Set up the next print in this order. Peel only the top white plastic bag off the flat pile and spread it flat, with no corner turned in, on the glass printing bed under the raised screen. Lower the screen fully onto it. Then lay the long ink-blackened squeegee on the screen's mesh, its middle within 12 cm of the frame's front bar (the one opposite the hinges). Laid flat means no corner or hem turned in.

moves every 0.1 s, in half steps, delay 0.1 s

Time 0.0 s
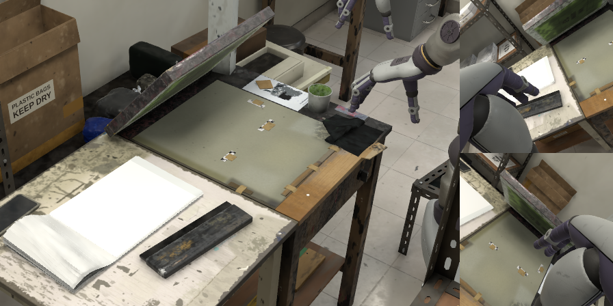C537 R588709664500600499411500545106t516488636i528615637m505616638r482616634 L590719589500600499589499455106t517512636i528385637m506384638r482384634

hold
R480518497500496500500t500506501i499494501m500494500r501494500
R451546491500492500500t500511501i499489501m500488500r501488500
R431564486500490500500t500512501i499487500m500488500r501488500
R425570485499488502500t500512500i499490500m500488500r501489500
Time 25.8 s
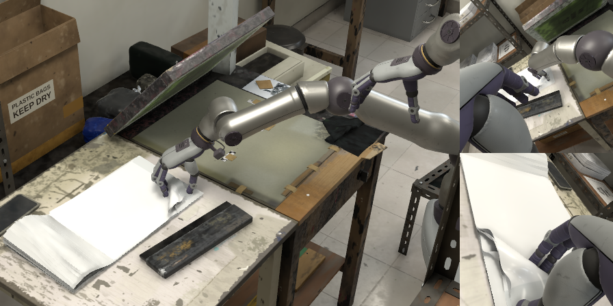C537 R475816636500600496401499488047t516520637i525583638m505583638r485583634 L590719589500600499589499455106t517512636i528385637m505384638r482384634

hold
R503498502m500499500
R504500505
R504502505
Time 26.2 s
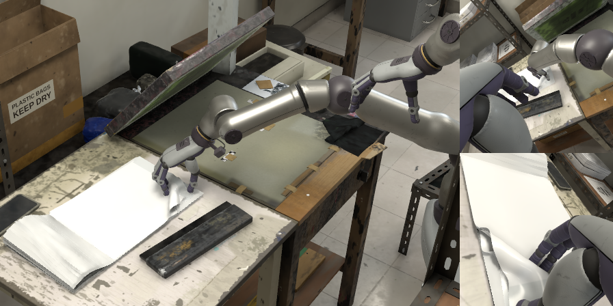C537 R475816637500600496401500488047t516520637i525583638m505583638r485583634 L590719589500600499589499455106t517512636i528385637m506384638r482384634

R502506501
R500510500
R500514500
R500512500m500501500
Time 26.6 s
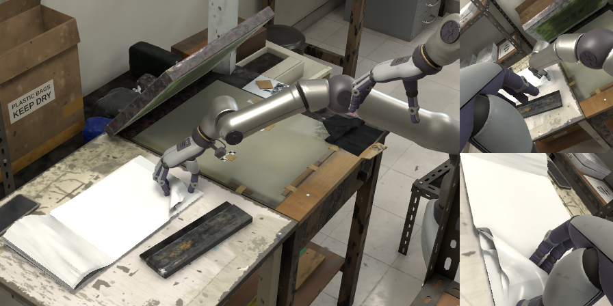C537 R475817637499600496401499489046t516520637i525583638m505581638r485583634 L590719589500600499589499455106t517512636i528385637m505384638r482384634

hold
Rt500501500
hold
Rm500503501
Ri501509500m500509501r499509500
Ri501511500m500510501r499510500
Ri501510500m500510501r499510500
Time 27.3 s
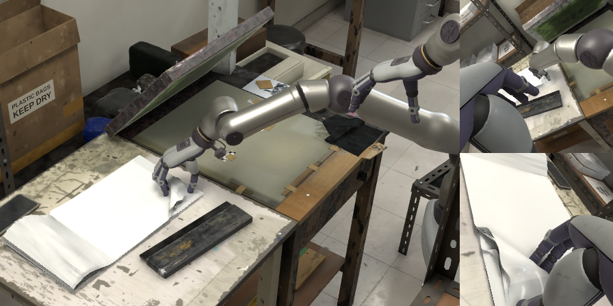C537 R475817637499600496401499489049t517520637i526588638m506585637r485588634 L590719589500600499589499455106t517512636i528385637m506384638r482384634

Rm500509500
hold
hold
hold
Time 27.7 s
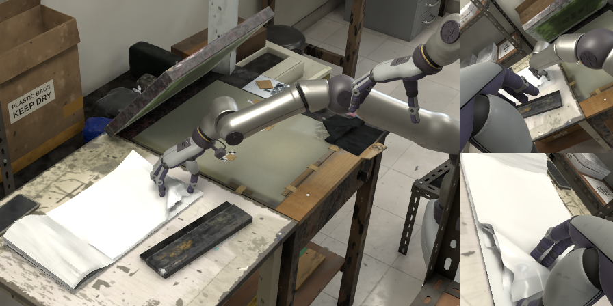C537 R475817637500600496401499489057t517521637i526594638m506593637r484595634 L590719589500600499589499455106t517512636i528385637m506384638r482384634

hold
hold
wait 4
Ri500504500m500512500r499511499
Ri500502501r499512499
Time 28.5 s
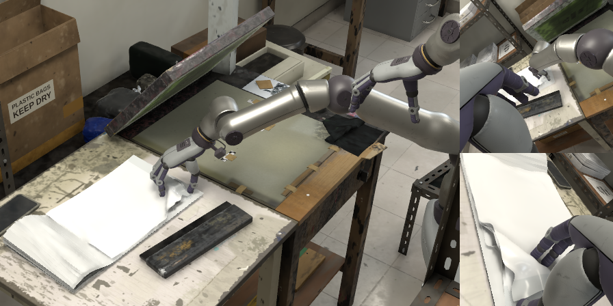C537 R475817637500600496401499489057t517521637i526595638m505594637r484595634 L590719589500600499589499455106t517512636i528385637m505384638r482384634

Rm500513500r499511499
Ri500501501m500512500r499507500
Ri500503500r500505500
Ri500504500m500508500r500505500
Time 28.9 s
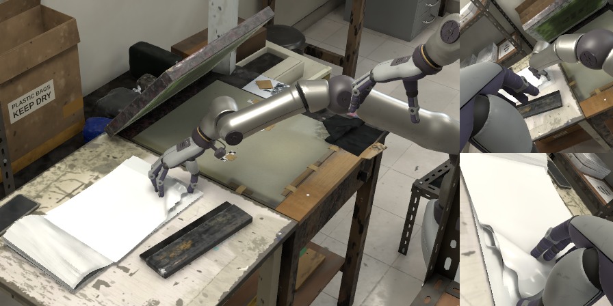C537 R475817637500600496401499489065t516521637i527597639m505608637r483608633 L590719589500600499589499455106t517512636i528385637m506384638r482384634

Ri500504500m500506500r500505500
Ri500503500m500505500
Ri500503500m500504500r500504500
Ri500503500r500504500
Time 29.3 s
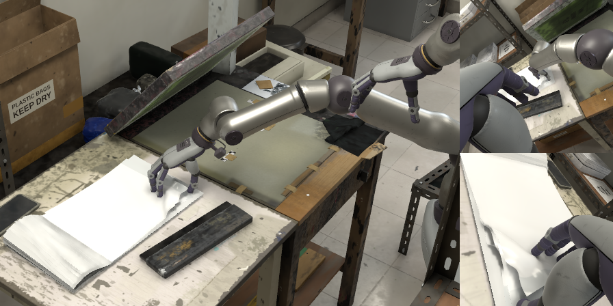C537 R475817637500600496401500489072t516521637i527602639m505618637r482614633 L590719589500600499589499455106t517512636i528385637m506384638r482384634

Ri500503500r500504500
Ri500504500
hold
Ri500504499
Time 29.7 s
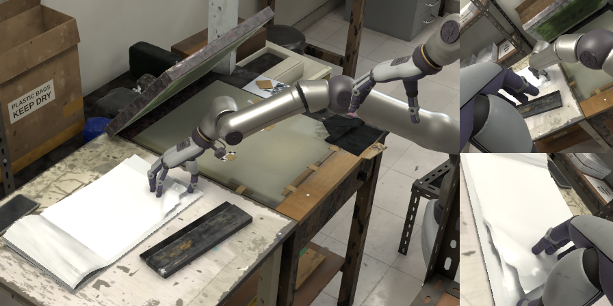C537 R475817637500600496401500489075t516521637i527606639m505619637r482619633 L590719589500600499589499455106t517512636i528385637m506384638r482384634

Ri501505499
hold
hold
Ri500503499
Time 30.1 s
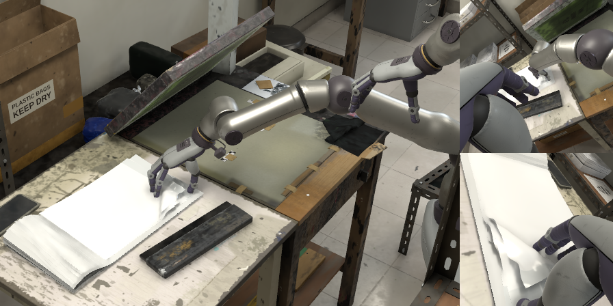C537 R475817637500600496401500489078t516521637i528612638m505619637r482619633 L590719589500600499589499455106t517512636i528385637m505384638r482384634

Ri500504499
Ri500503499
hold
Ri500502499
Ri500501500
R502506501t500497500i499492501m500493500r501493501
R502496501i499486501m500487500r501488501
R500484500i499486501m500486501r501487500
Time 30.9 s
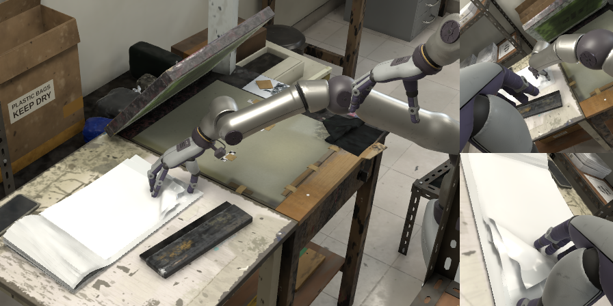C537 R476817637500600496401500489076t516521637i528611638m506616637r482615634 L590719589500600499589499455106t517512636i528385637m506384638r482384634

R498472499i499488500m500487500r501489500
R498472499i499488500m500487500r501489500
R497478501i499489500m500488500r501488500
R496484500i499488500m500488500r501489500
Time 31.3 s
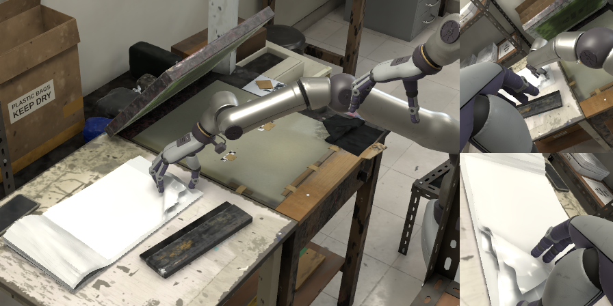C537 R475812637500600496401500488061t517518637i526594638m506598638r484600634 L590719589500600499589499455106t517512636i528385637m506384638r482384634

R494492499i500495500m500489500r501489500
R491498499i500496500m500495500r500495500
R491502499t500498500i500499500m500501500r500495500
R491502499502500501500t500504500i500496500m500501500r500497500
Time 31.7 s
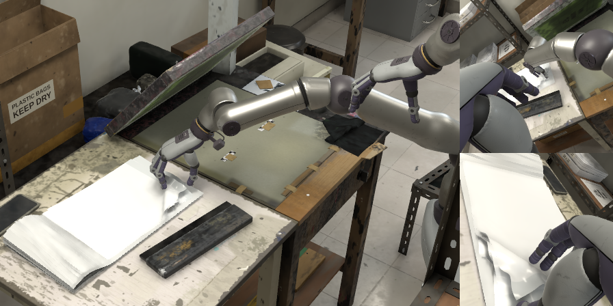C537 R474811637500600496401500488052t517518637i526586638m506587638r485588634 L590719589500600499589499455106t517512636i528385637m506384638r482384634

R491500499t500499500i500499500
R491500499t500504500i500497500m500497500
R491500499499500502500t500499500i500501500m500497500
R491500499t500499500
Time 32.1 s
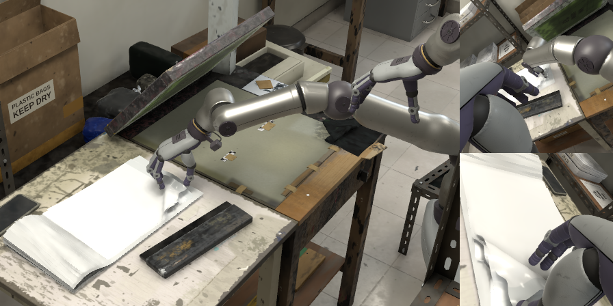C537 R472811636500600497401499488050t517519637i525584638m505587638r485586634 L590719589500600499589499455106t517512636i528385637m505384638r482384634

R491500499
R491502499
R491500499
R494500499
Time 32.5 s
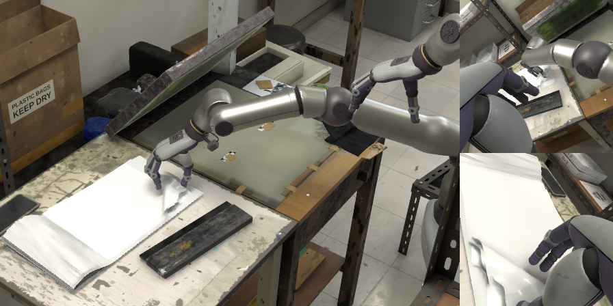C537 R470811636499600496401499488050t516518637i525585638m505585638r485586634 L590719589500600499589499455106t517512636i528385637m506384638r482384634

R497500498
hold
hold
R501502498t500501500i500498500m500499500r500498500
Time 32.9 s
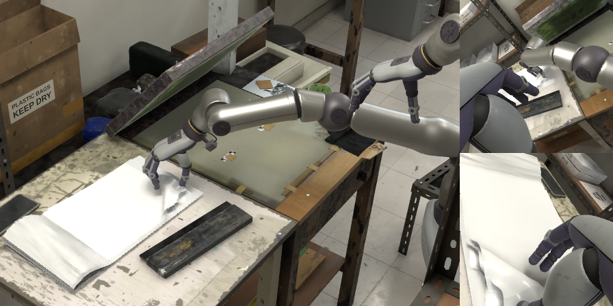C537 R470811636499600496401499488050t516518637i526585638m506585638r485586634 L590719589500600499589499455106t517512636i528385637m506384638r482384634

R502504497t500505500i499495500m500495500r500495500
R505506496i499495500r500495500
R505508496t500504500i500495500m500495500r500495500
R501508498t500499500i500499500m500501500r500496500
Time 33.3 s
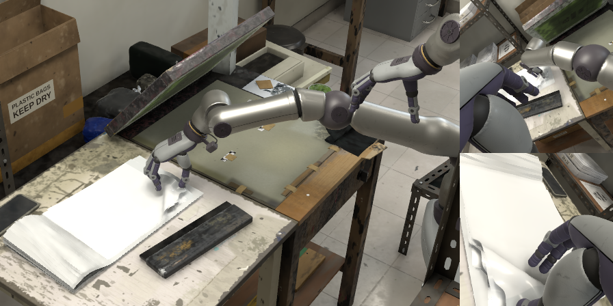C537 R470812635499600496401499488041t517522637i525580638m505581638r486581634 L590719589500600499589499455106t517512636i528385637m506384638r482384634

R500510500t500505499i500496499m500499500r501494500
R500510500t500501500i500499500m500498500r500499500
R500506500t500502500i500498500m500499500r500498500
Rt501508499i500494499m500497499r500497500
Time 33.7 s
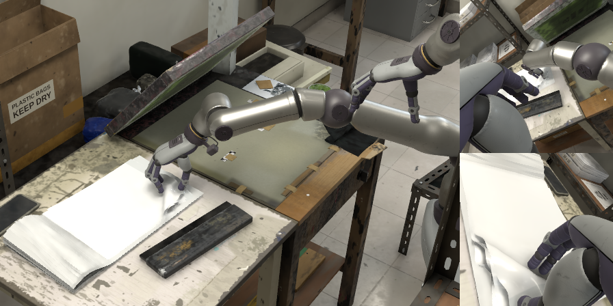C537 R470814635499600496401499488037t517525636i525577638m506579638r486577634 L590719589500600499589499455106t517512636i528385637m506384638r482384634

Rt500501500i500499500m500499500r500499500
Ri500502500r500503500
hold
hold
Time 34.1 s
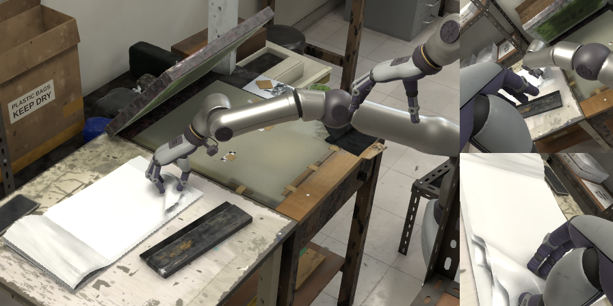C537 R470814635499600496401499488033t517527636i525575638m506578637r486576634 L590719589500600499589499455106t517512636i528385637m506384638r482384634

hold
R498500499m500499500r500498500
R496498500t500504500i500496500m500495500r501494500
R496496500
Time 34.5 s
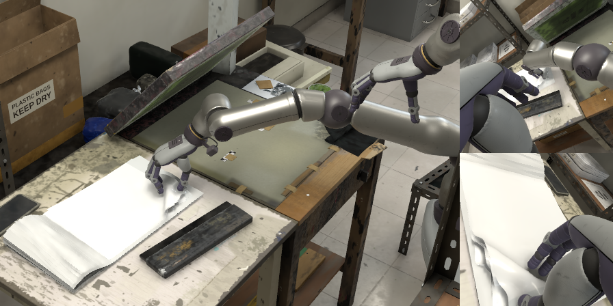C537 R470814635499600496401499488035t517526636i525577638m506577638r486577634 L590719589500600499589499455106t517512636i528385637m505384638r482384634

R497494501i500496500m500495500
R497492501t500503500i500497500
R498492499t500504499r500496500
Rt500500501r500499500
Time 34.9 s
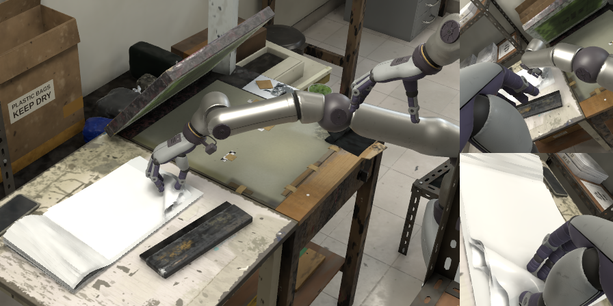C537 R469812635499600496401498488025t517530636i524572638m506572638r486572634 L590719589500600499589499455106t517512636i528385637m505384638r482384634

R500498500t500501500i500499500m500499500r500497500
Rt500507498i500496499m500497499r500496500
Rt500502500i500499500m500500501r500499500
Rt500499501i500501501m500501501r500503500
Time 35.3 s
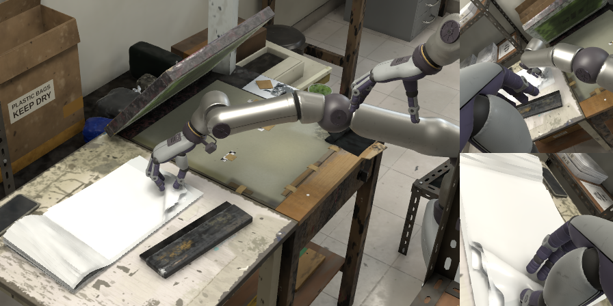C537 R469812635499600496401499488018t517535636i524569637m506570637r487568634 L590719589500600499589499455106t517512636i528385637m506384638r482384634

Ri500502501
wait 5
Lt501500500i500499500
Lt522487503i501492497m500495500r500499500
Lt555454495i502480490m500482497r499490497
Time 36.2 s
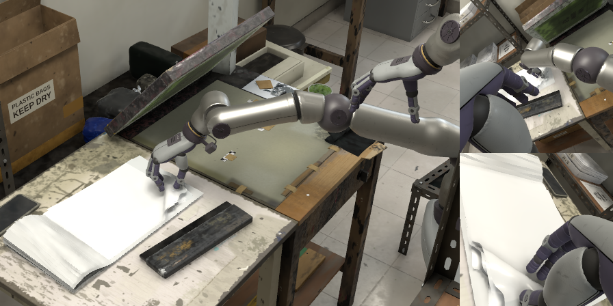C537 R469812635499600496401499488023t517532637i524571638m506571638r486572634 L590719589500600499589499455106t517512636i528385637m506384638r482384634

Lt564422474i504466478m500464488r498477490
Lt536404453i504469476m500455476r497466481
Lt493416452i502480482m500470483r497472481
Lt476449470m500483485r498483487
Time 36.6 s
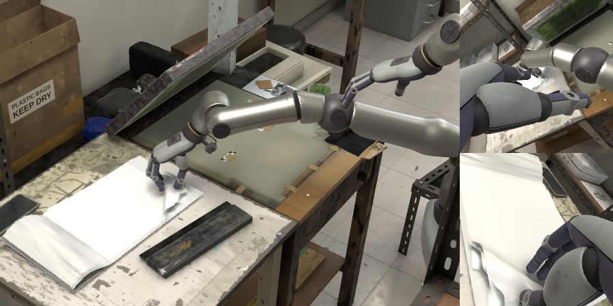C537 R469812635499600496401499488023t517532637i524571638m506571638r486572634 L590719589500600499589499455071t587438613i532352618m505348627r480361624

Lt480480489i500498498r499492492
Lt494499503i499505505m500505505r500499499
Lt494508511i499511510m500558529r503530520
Lt488516517i497521517m500617509r508589521
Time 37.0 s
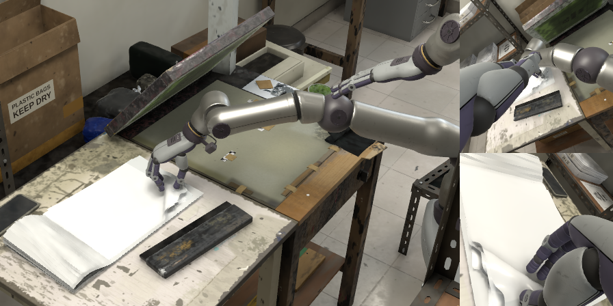C537 R469812635499600496401499488023t517532637i524571638m505571638r486572634 L590719589500600499589499455031t565390586i533348613m506337619r478345612

Lt477520516i497526518m500624463r510620479
Lt478516509m500579443r507596445
Lt484507502i499509505
Lt494504500i500503501
